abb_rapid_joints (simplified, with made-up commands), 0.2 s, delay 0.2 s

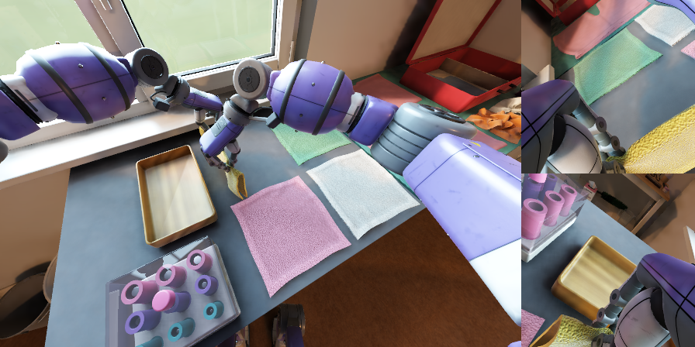R joints 105 14 -77 82 101 -73 -54, 462 94 126, 1 -1 -100, -45 89 -1, 0, tips 15 30 124, 23 44 124, 6 44 124, -10 43 55. L joints 115 44 -91 80 106 -51 -35, 605 141 126, 0 0 -100, -45 89 0, 0, tips 15 -29 124, 24 -43 123, 6 -42 123, -10 -43 55. Torso joints 347. Base. Head 0 55. Camera 181 0 495, 57 0 -82, 0 -100 0
T_ROB_R: MoveAbsJ [104.6,14.2,-77.4,82.5,101.0,-72.9,-54.5], v10, fine, tool0;
T_ROB_R: g_MoveTo 0.0;
T_ROB_R: Set_thumb [15.4,30.0,123.5];
T_ROB_R: Set_index [23.4,44.4,123.7];
T_ROB_R: Set_middle [5.8,44.3,124.0];
T_ROB_R: Set_ring [-9.9,43.0,55.3];
T_ROB_L: MoveAbsJ [114.7,43.7,-90.8,79.9,105.8,-51.2,-34.9], v10, fine, tool0;
T_ROB_L: g_MoveTo 0.0;
T_ROB_L: Set_thumb [15.5,-28.6,124.0];
T_ROB_L: Set_index [23.9,-43.0,123.1];
T_ROB_L: Set_middle [6.1,-42.1,122.8];
T_ROB_L: Set_ring [-10.0,-42.9,55.3];
Set_torso [346.7];
Set_base [0.0,0.0,0.0];
Set_head [-0.1,55.0];

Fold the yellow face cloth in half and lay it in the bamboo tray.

T_ROB_R: MoveAbsJ [104.2,7.5,-80.3,82.5,97.8,-68.6,-48.4], v200, fine, tool0;
T_ROB_R: Set_thumb [18.1,56.6,113.5];
T_ROB_R: Set_index [18.9,34.3,118.6];
T_ROB_R: Set_middle [4.4,33.7,117.6];
T_ROB_R: Set_ring [-9.8,42.2,56.0];
T_ROB_L: MoveAbsJ [112.0,53.1,-89.1,85.7,107.1,-51.9,-39.5], v200, fine, tool0;
T_ROB_L: Set_thumb [18.3,-56.5,113.8];
T_ROB_L: Set_index [18.9,-34.8,119.2];
T_ROB_L: Set_middle [3.9,-33.8,117.5];
T_ROB_L: Set_ring [-10.0,-42.1,56.0];
Set_head [-0.3,55.0];
